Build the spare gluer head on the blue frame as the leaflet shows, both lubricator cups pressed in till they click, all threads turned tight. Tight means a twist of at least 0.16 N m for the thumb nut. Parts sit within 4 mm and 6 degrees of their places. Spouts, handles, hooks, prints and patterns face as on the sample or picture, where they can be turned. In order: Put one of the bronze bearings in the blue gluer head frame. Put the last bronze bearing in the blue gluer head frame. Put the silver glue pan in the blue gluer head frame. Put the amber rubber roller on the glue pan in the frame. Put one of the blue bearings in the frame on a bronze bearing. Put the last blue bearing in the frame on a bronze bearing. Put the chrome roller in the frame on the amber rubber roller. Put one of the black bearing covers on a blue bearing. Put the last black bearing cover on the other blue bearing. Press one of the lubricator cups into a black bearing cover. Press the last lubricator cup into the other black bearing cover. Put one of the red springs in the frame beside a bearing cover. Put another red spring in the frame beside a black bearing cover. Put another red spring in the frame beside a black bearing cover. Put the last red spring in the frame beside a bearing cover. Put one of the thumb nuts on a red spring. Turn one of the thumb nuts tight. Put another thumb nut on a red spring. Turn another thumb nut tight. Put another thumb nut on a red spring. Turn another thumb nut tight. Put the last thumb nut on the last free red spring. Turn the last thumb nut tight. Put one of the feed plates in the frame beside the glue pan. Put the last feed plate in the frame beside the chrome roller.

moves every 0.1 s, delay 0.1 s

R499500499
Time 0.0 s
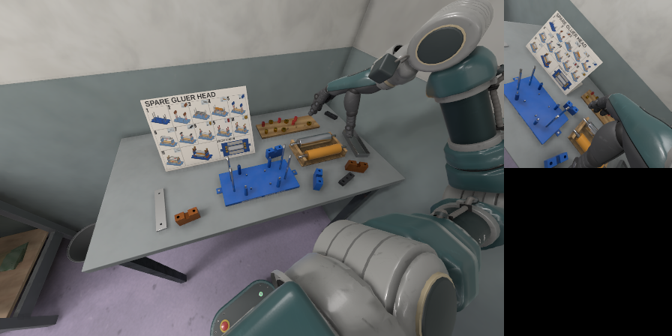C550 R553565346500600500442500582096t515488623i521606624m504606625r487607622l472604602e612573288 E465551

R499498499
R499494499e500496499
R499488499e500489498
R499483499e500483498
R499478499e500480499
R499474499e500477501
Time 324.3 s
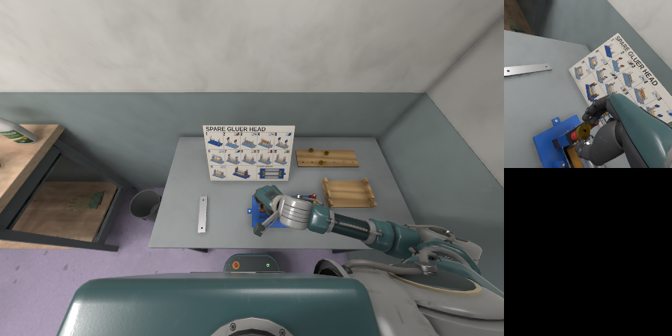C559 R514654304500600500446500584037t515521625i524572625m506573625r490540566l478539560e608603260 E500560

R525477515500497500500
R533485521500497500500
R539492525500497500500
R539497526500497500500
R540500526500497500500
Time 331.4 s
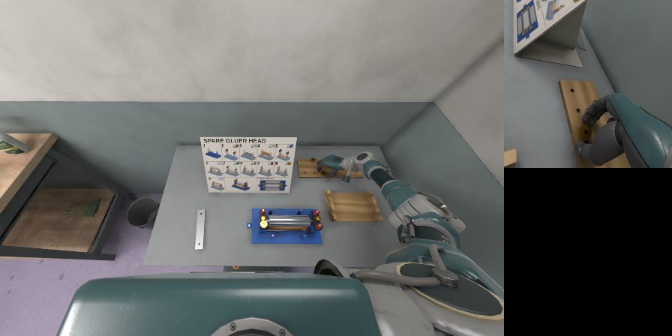C559 R595691360500600501429499570032t515523624i524570625m506570625r490540566l478539560e601600276 E500560

Rt500504500i500495500m500495500
Rt500504500m500496500
Rt499500500i500499500m500499500
Rt501510497i499495498m500496498r500500499l501501499
Rt502522492i498489496m500490495r500500497l501501498
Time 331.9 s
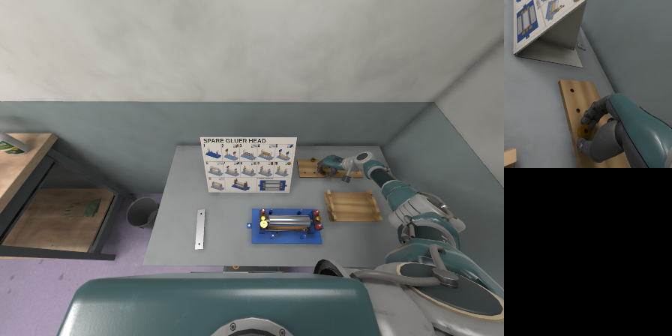C559 R595691360500600501429499570020t515529624i524564625m506564625r490540565l479539559e601600276 E500560

Rt504533486i498483494m499485493l501500497
Rt503530487r500500497l500500497
Ri497483494r500500497
Rt503528488m500486494r500500497l500500498
Rt503524491i497486495m501487495r500500497l501501498
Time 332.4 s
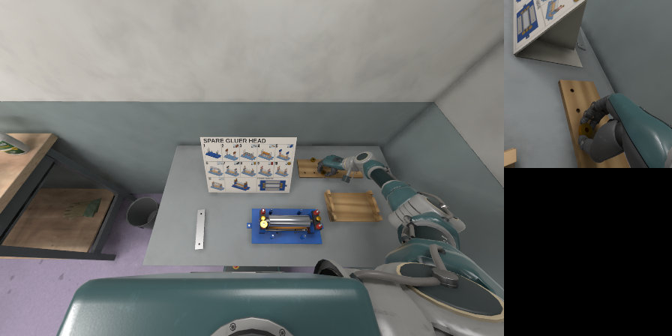C559 R595691360500600501429499570015t515532623i525563625m505562624r491540561l479539556e601600276 E500560

Rt502521493i497488496m501490496l501501498
Rt502516495i498490497m500492497r500501497l500501498
R499498499t501510497i498494498m500495498l500500498
R499493499t500506498i499496499m500497499r499501498l500500498
R497487498500499500500t500505499r499501499l500501499
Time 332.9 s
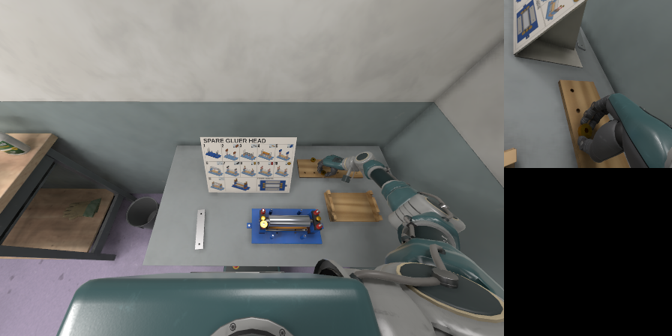C559 R595691360500600501429499570017t515531624i524563625m506563624r491541557l479540552e601600276 E500560

R490477493500496500500t501510497i499494498m500495498r499502499e516485492
R482469486500492500500t501517495i498491497m500493497
R473466479500489500500t501519494i498490497m500492497
R465471474500487500500t502521493i498489497m500491497
R460476472500487500500m500490496
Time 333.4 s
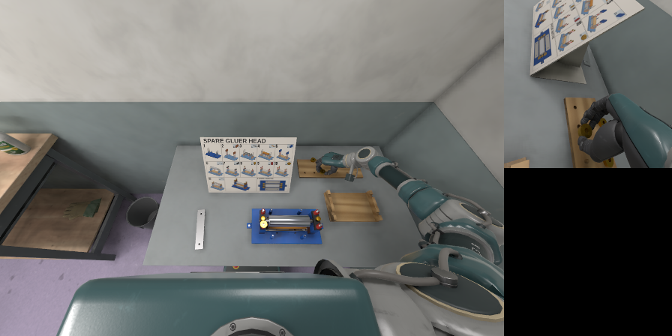C559 R587678353500600501420500561017t515531623i524563625m506563624r490542556l478542551e610592270 E500560

R458479471500487501500t502518493m500491496
R458480471499487501500t501515495i498491497m500493497l500500499
R459481470499487501500t501512497i498493498m500494498
R459481471500487500500t501510497i498494498m500495498e507488496
R458482470500487500500t501509497m501496498
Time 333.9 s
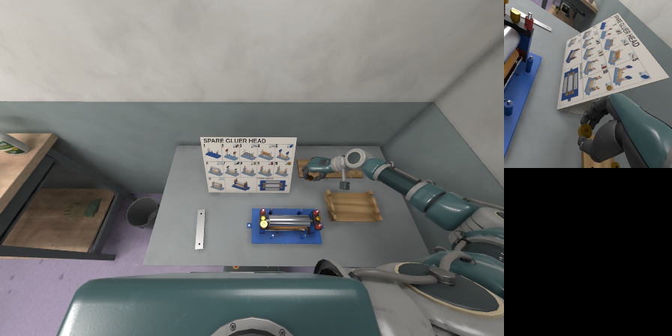C559 R566668338499600500408499540017t515531624i524563625m506562625r490543556l478542551e617585264 E500560

R458481471500487500500t501508498
R458481470500487501500t501509498
R458481470500487501500t501515496i499492498m500494498
R458482470499486500500t502519494i498491497m500493497
R458482470500486500500
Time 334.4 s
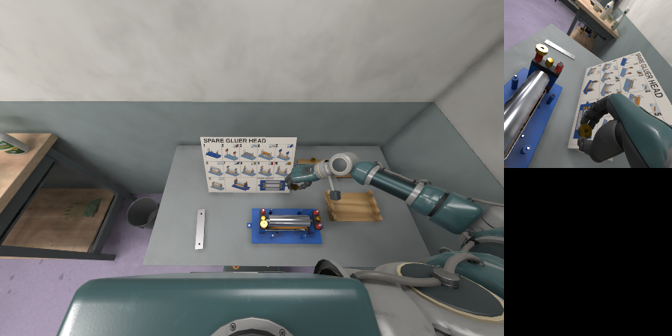C559 R545658323499600501402499518017t515530624i524563625m506562624r490543556l478542551e619582263 E500560

R458482471500487501500t501515495i498491497
R458482470500487501500t501514496i499492497m500494498
R458484470499487500500t501513496
R459490470500487500500
R462497473500488500500i498493498e486514516
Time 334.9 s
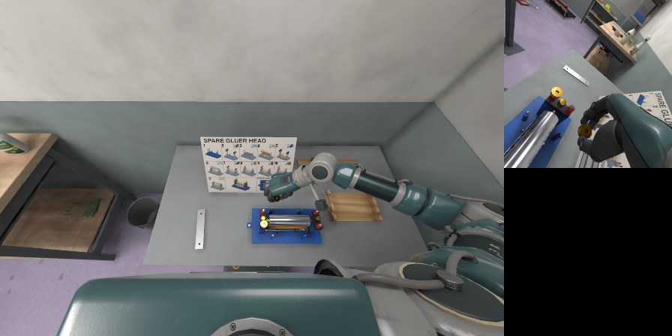C559 R524650308499600500400499494017t515530624i524563625m506563624r490543556l478542551e615585268 E500560

R472505480500491501500
R483509488499495501500
R492507494499498500500
R497502497500499500500
hold
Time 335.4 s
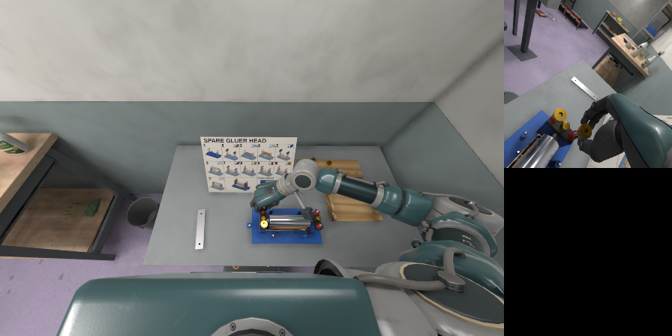C559 R514652300498600500402498482017t515531624i524563625m506563624r490543556l478542551e610592273 E500560

hold
R499500499
hold
R499501498
hold
R499501499
hold
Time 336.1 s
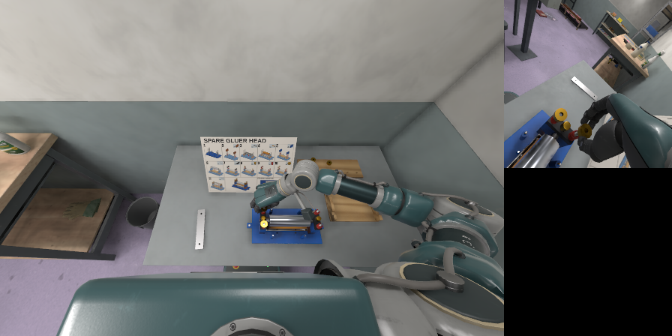C559 R514652300498600500402498482017t515531624i524563625m506563624r490543556l478542551e610592273 E500560

R498500499
hold
R499500498
R499502498500500499500
R499504497
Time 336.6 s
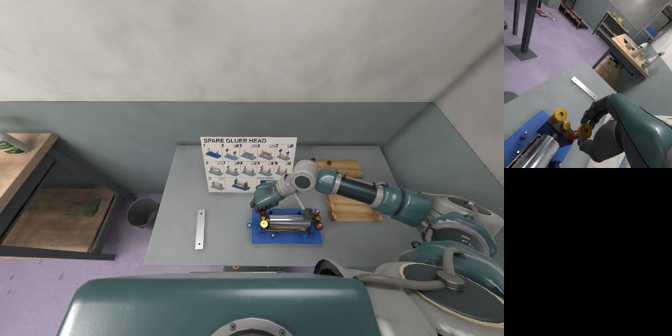C559 R514653300498600500402498482017t515531624i524563625m506563624r490543556l478542551e610592273 E500560

R499506498
R499507499
R499506499
R499504499
R499502499
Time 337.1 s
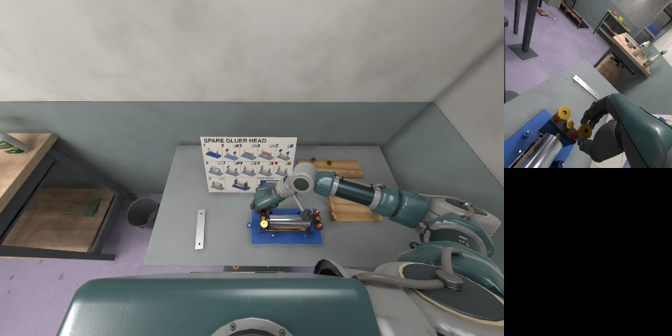C559 R514656300499600500402499482017t515531624i524563625m506563624r490543556l478542551e609593273 E500560

hold
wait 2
Rt501512497
R499500499500510500500
R499500499500527500500
R499500499500541500500
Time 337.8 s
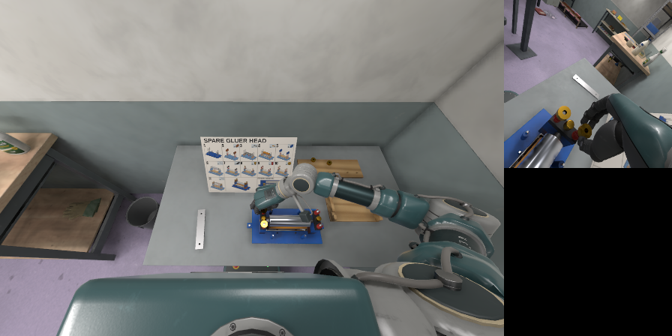C559 R514656300499600499401499487018t515530624i524563625m506563625r490543556l478542551e610593272 E500560

R498500499500546499500t501511497m500495498
R498500499500548499500i499493498
R498501499501551499500t501510497
R498500500501555500500
R498500500501558500500
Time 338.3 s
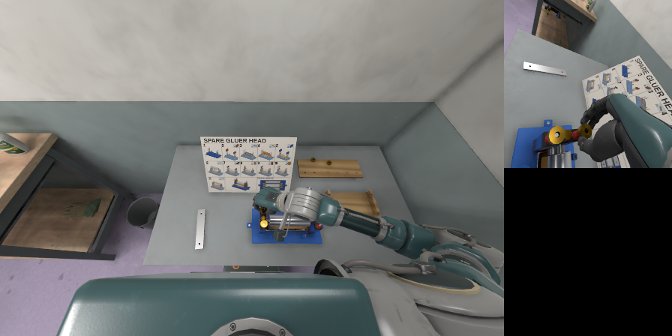C559 R513656300499600500428499569018t514530624i524563625m506563624r490543556l478542551e606607251 E500560

R499500500500559499500t502510497i498495498
R499500500500559499500t501505499i499498499m500498499
R499500500500558499500t501500500i501500500m500501500
R499500499500544499500t500499500i500501500
R499500499500522499500t500499500i500502500m500502500e471512494
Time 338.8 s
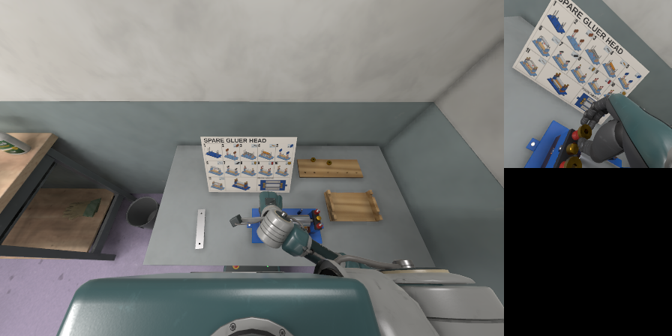C559 R513656301499600501513499599020t513528624i524563625m507563624r490543556l478542551e582627236 E500560

Rt501499500i500502500m500502500
Rt501497500i500503500m500503500
Rt501494500i500506500m500506500r500498503l500499501
Rt501495500r500498506l501498505
R498500499499491499500t501498500i499504500r500498506l501499504
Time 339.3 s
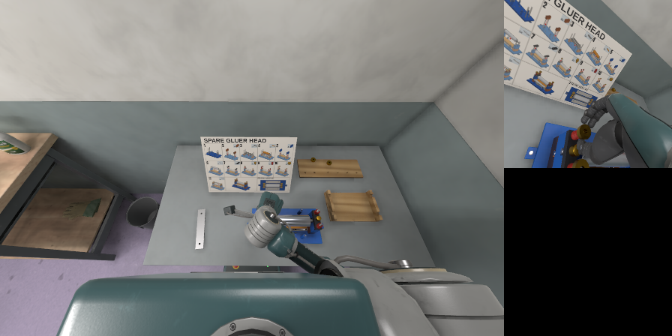C559 R514656300499600501532499595029t514524624i524567625m507568625r490542557l478541551e574630234 E500560

R498501500499470500500r500500502l501499506
R499501500500451500500r500500502e564466522
R500500500500443500500r500500502l500499504
R499500499500442501500r500499503l500500502
R497499499499442501500r500500502
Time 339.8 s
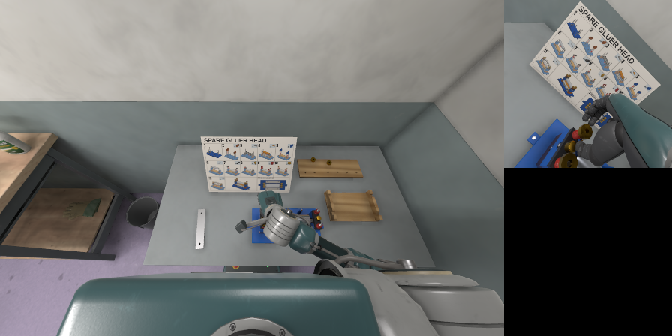C559 R513657301501600500474500597034t515522624i523571625m507571625r490540563l479539558e595619242 E500560

R497499499499443501500r500500502
R498499499500446501500
R500499499500449501500
R500499499499450501500
R499499500499451501500
